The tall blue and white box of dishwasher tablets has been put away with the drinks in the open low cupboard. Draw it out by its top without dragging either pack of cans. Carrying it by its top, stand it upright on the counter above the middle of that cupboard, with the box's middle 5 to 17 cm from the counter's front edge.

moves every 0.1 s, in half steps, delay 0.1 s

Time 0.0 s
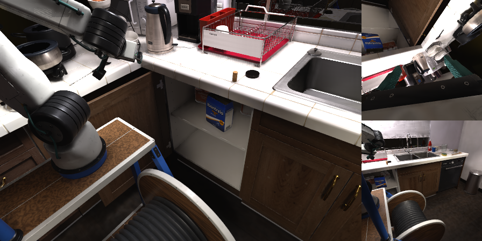C539 R447567422484555582405468504110

hold
R506506502497498497500
R511518505493492491500
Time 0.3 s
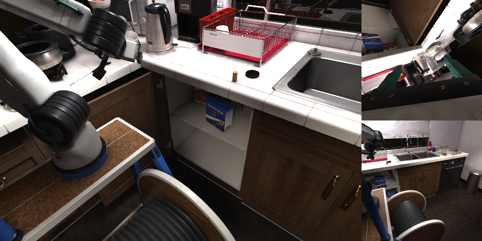C539 R447567422484555582405468504110

R520532510487486484500
R531546515482482475500
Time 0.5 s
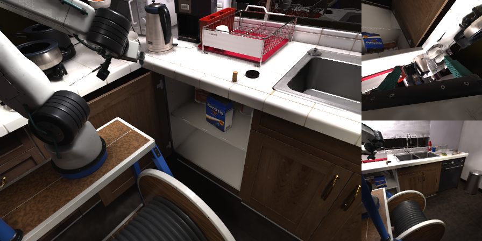C539 R448569422484557580404471502110

R538554518480478470500
R542560520476476468500
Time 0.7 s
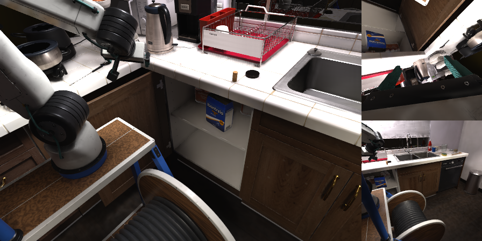C539 R452575424484566574402482495110

R543564520473476465500
R544564519474474463500
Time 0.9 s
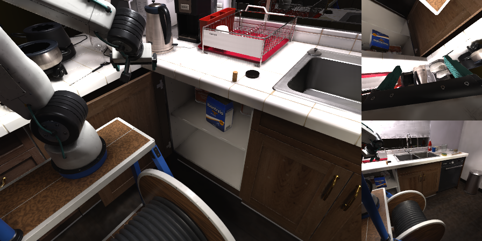C539 R457582427486574566401493486110

R544564519473474465500
R546566519473474465500
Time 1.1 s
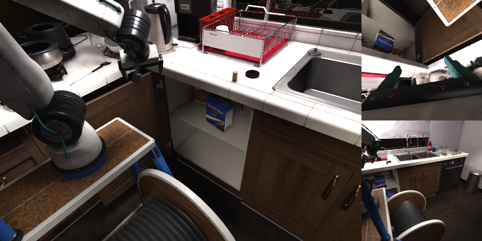C539 R462589429490582557403505476110

R547566518475474466500
R549564518475474466500
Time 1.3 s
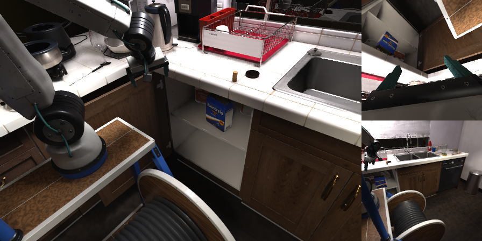C539 R467597431496588547407515465110

R550564521476472464500
R549564523479470463500
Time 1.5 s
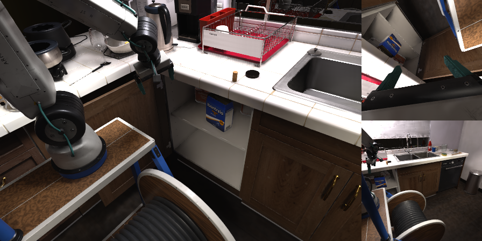C539 R473604433503592539414522454110

R551564524481470462500
R551564524483472463500
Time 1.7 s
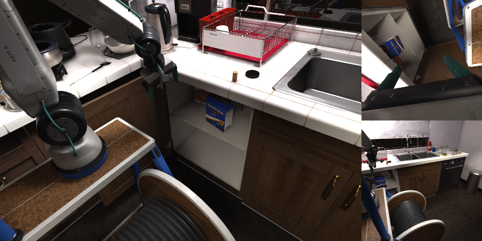C539 R478611436512594533424530442110

R551566524485470463500
R550566525488470462500
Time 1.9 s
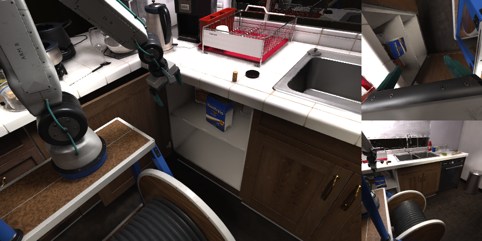C539 R484618439522593529436536432110

R551564524488470460500
R549564523488472460500
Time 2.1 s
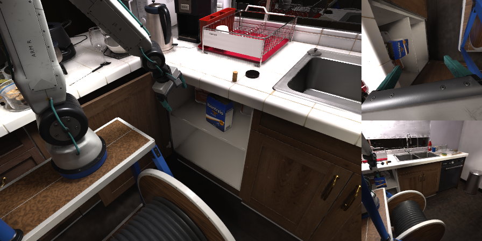C539 R489625442532591527450541423110

R549564523491472459500
R549564523491472459500
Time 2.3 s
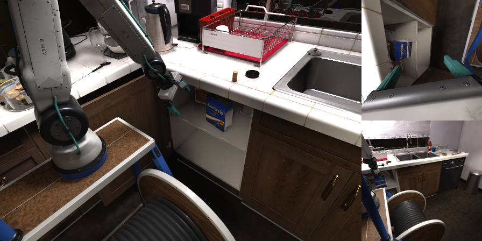C539 R493631444539588527461543418110

R546560524493470460500
R544556525494470458500
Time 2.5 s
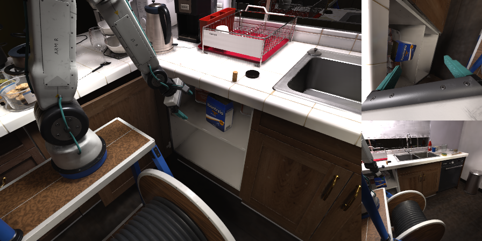C539 R500639447551580530482545412110

R543550527495470459500
R543544527499468461500
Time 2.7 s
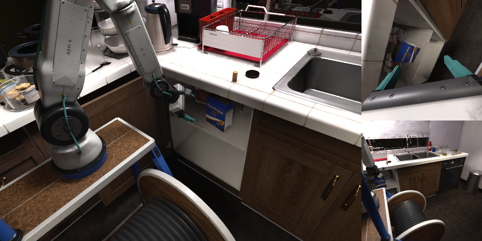C539 R504644450558574534495544411110

R543540527501468461500
R540536528501468461500
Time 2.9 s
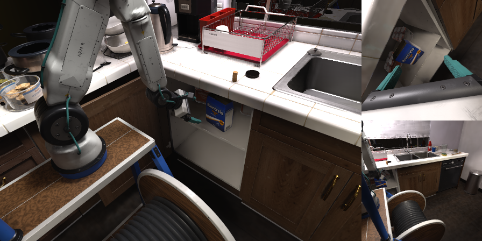C539 R510650454564563543518543411110

R540532530503466462500
R539530531507464464500
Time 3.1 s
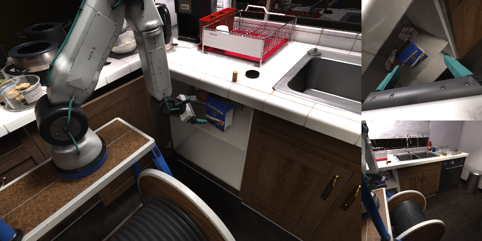C539 R514654457567553551535539415110

R539530531508466464500
R539528531509468463500
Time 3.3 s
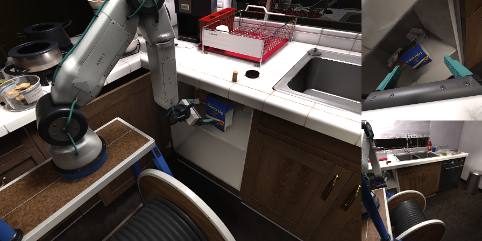C539 R518657461566543562551535421110

R540526534511466463500
R540526534513466464500
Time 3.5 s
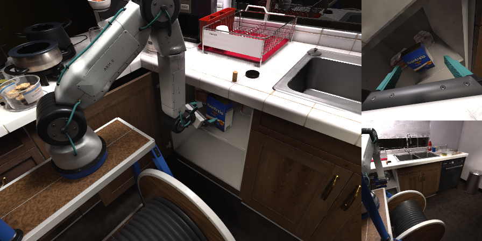C539 R522660465563531571565529430110

R545530536514468462500
R550534541512470462500
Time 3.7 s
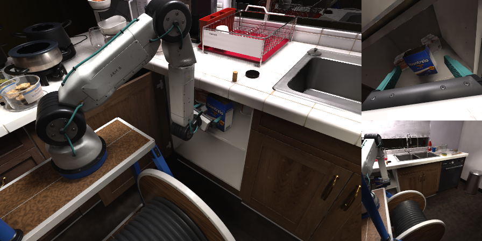C539 R526662468558522578574525438110

R557542546510472465500
R568550550509474469500
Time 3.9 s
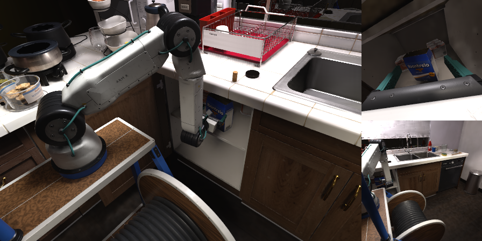C539 R531666472551510585584516448110

R570552549506482476500
R566550545504490486500
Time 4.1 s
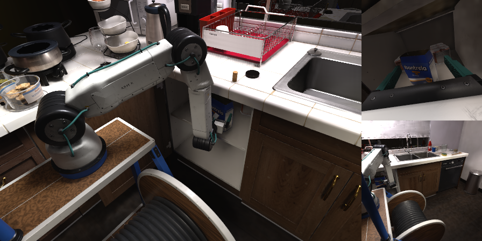C539 R540673479541500591591505459110

R554540538500494494500
R540528528500496496500
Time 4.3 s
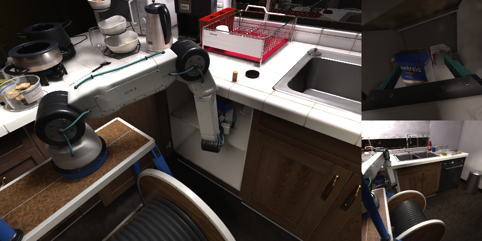C539 R547678484538497592593501462110

R526514515
R511506505
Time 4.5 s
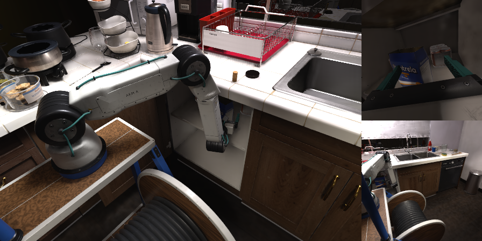C539 R550681487536496593593500464110

hold
R500500500
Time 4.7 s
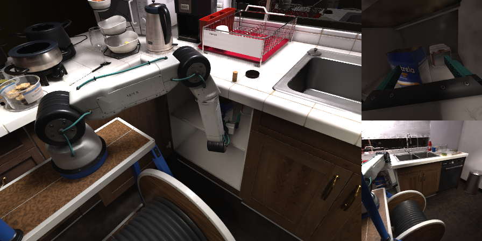C539 R551681487537497593593500463110

hold
R504500506502498501500
R508500512503492499500
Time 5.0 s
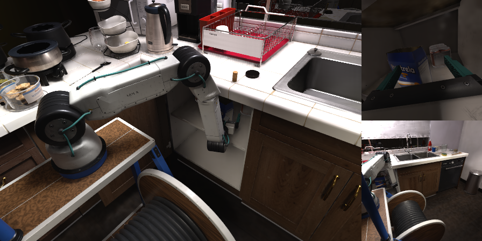C539 R551681487537497593593500463110

R507500520505486498500
R502500527509484499500
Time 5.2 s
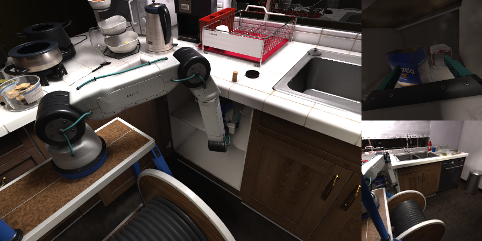C539 R552681488534496594594500466110

R499500532512484498500
R496502531512482496500
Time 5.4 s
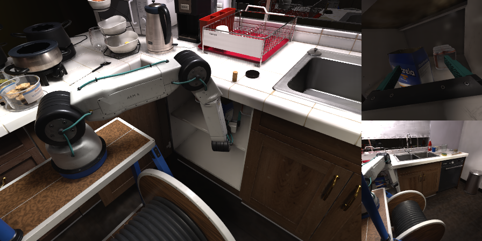C539 R552681491528492596596501472110

R495502533510482496500
R495504533507482499500
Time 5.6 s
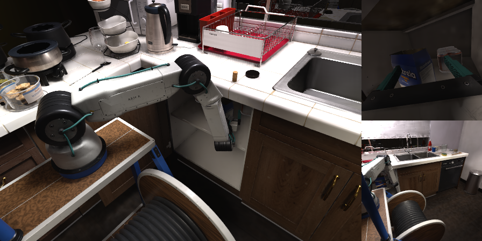C539 R552681495522488597598501478110

R493504532503482499500
R494502530501482498500
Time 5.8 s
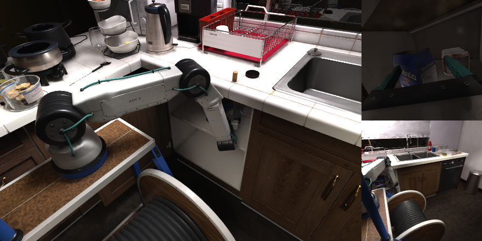C539 R552682499515485598599500485110

R493500527500482500500
R493500523500484500500
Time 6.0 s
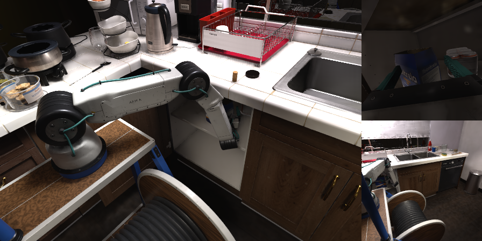C539 R551682502508484598600500492110

R494500519500488500500
R495500517500492500500
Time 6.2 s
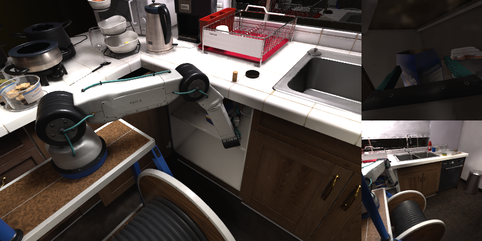C539 R550682505502484599600500498110

R494500515500498500500
R496500509500508500500
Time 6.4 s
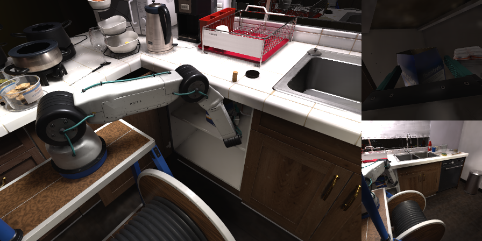C539 R550682506499484599600500501110

R497500503500516500500
R496500498500518500500
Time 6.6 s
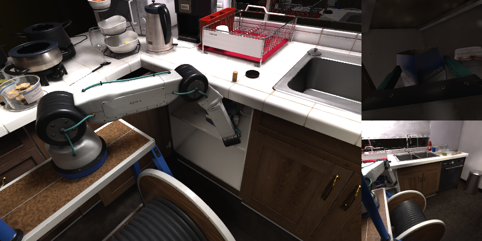C539 R549682508501484599600500499110

R497500497500520500500
R497500497500522500500
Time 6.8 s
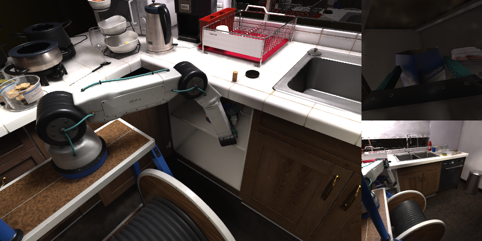C539 R549682508507484598600500492110

R494500498500524500500
R494500498500524500500
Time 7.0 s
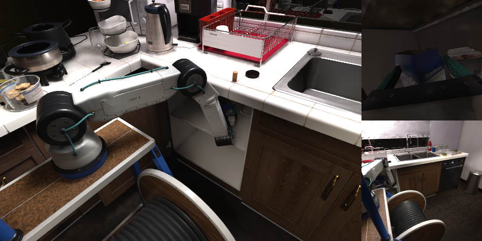C539 R548682507514484598599500486110

R495498496500524500500
R495498496500526500500
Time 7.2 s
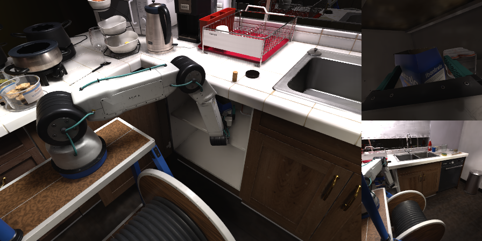C539 R548682507525484596597500475110

R494500498500526500500
R494500498500524500500
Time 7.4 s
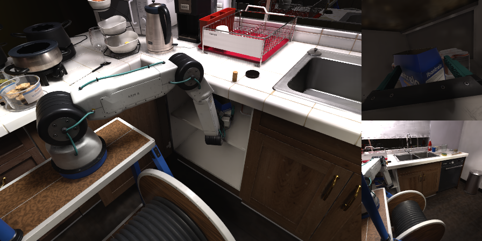C539 R547682507534484593594500466110

R494500498500524500500
R494500498500526500500
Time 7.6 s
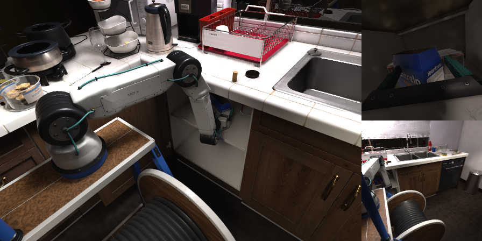C539 R547682506542484589590500457110

R494500500500526500500
R494500498500524500500
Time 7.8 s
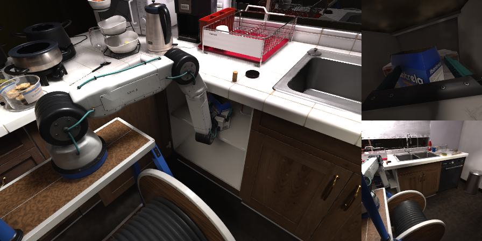C539 R546682506549484586587500451110

R496500498502520501500
R496498500502516501500
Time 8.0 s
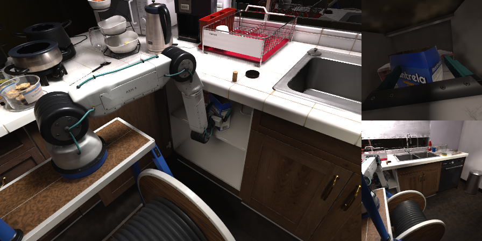C539 R545682506559484580581500441110

R498500499500510500500
R500500500
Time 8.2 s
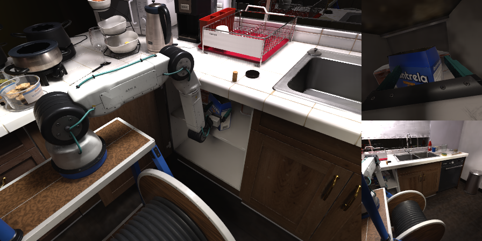C539 R545682506563484576577500436110

R500500500
hold
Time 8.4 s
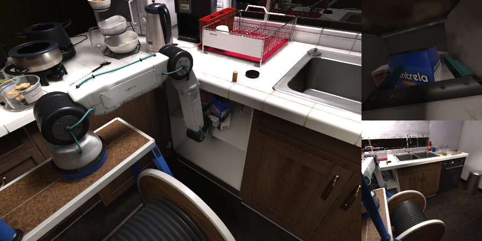C539 R545682506565484575576500435110

hold
R501500498500498500500
R500500496500492500500
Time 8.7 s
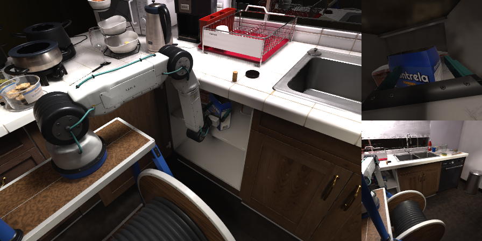C539 R545682506564484575576500435110

R500498494500482500500
R504498495500474500500
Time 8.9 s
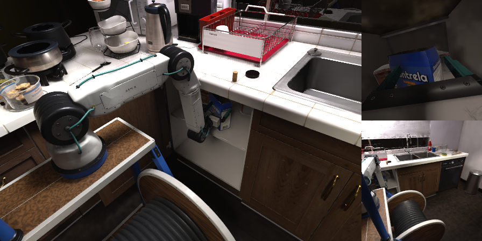C539 R545682505563484576577500437110

R507500499500472500500
R507500503500470500500
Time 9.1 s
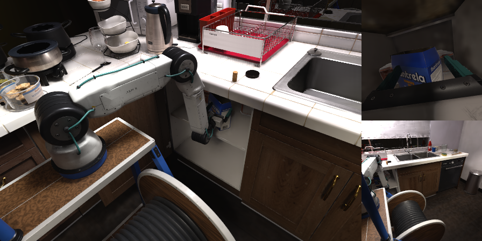C539 R546682505553484583584500446110

R509500510500468500500
R507500514500468500500
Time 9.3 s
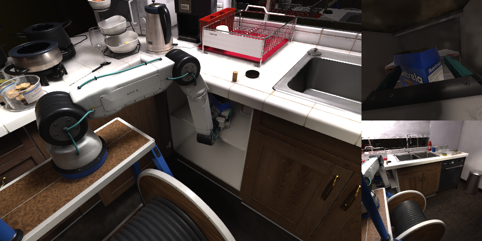C539 R546682505543484589590500456110

R503500519500468500500
R501498522500470500488
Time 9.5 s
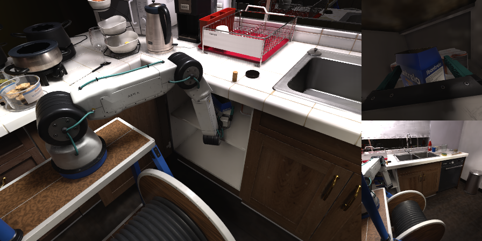C539 R547682507532484593595500468110

R500500522498470499500
R498500521498470499500
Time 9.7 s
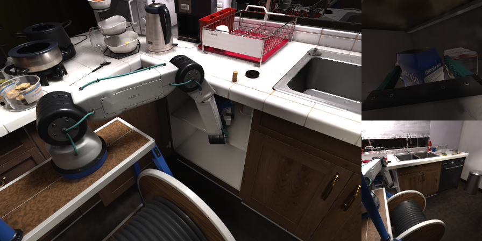C539 R547682510521484596598500479110

R495500517500476500500
R495500513500484500500
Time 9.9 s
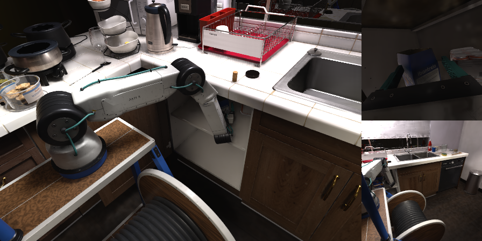C539 R547682512510485598599500490098

R496500505500496500500
R494498500500510500500
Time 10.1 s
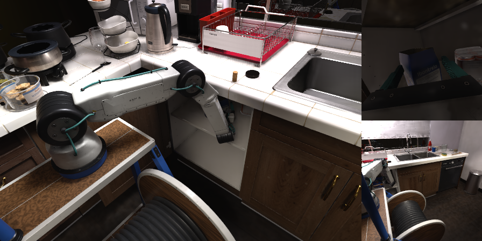C539 R546682513505484599600500495098

R488498497500520500500
R487500495500524500500
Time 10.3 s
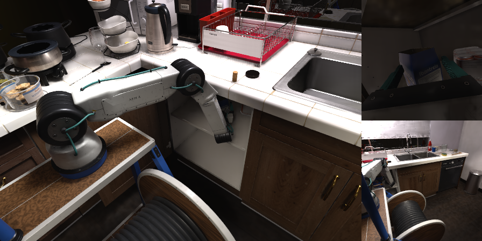C539 R545682513511485598599500489098

R487502495500524500500
R486500496500526500500
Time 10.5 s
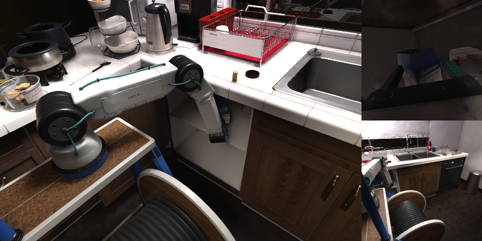C539 R544682512520485597598500480098

R484498497500526500500
R484500497500524500500
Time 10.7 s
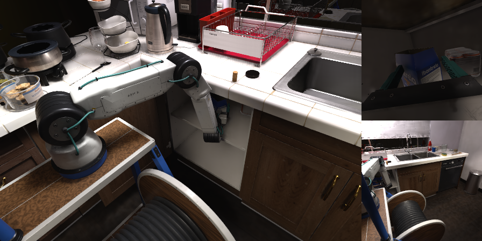C539 R542682512530485594595500470098

R487500499502524501500
R487500499502526501500
